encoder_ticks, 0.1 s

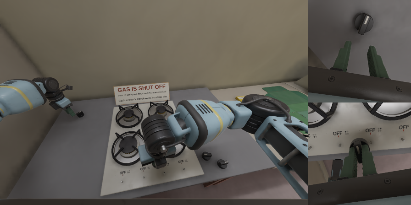R joints 101 15 -91 123 -100 93 -89, 306 -10 112, 1 -1 -100, 30 -95 1, 11. L joints 102 49 -92 49 92 -78 -28, 590 511 63, 1 -1 -100, -46 -89 0, 31. Torso joints 453. Base. Head 0 44. Camera 168 0 553, 72 0 -69, 0 -100 0
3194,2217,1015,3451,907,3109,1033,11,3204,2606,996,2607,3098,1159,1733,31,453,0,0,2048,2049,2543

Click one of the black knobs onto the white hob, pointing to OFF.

3194,2219,1015,3451,907,3108,1031,0,3204,2605,996,2606,3097,1159,1734,31,453,-13,29,2007,2049,2543
